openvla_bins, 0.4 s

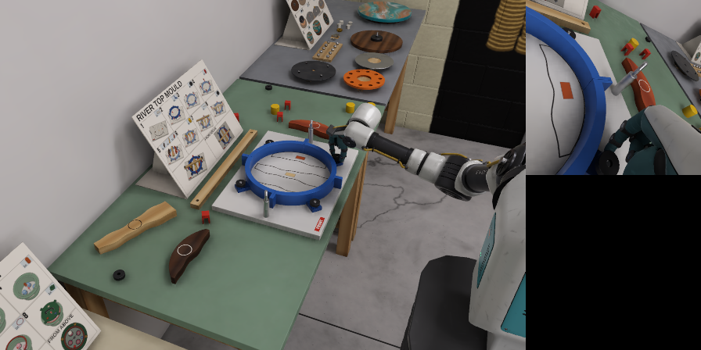R 246 -64 1572, 1 79 61, -38 -56 73, 12, tips 10 28 125, 20 64 126, 7 45 69, -10 41 62, -21 40 56. Base. Camera 970, -1 -79 -61

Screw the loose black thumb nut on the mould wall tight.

128 128 128 128 128 128 41 127 114 130 125 142 131 128 128 128 128 128 129 128 128 128 128 128 128
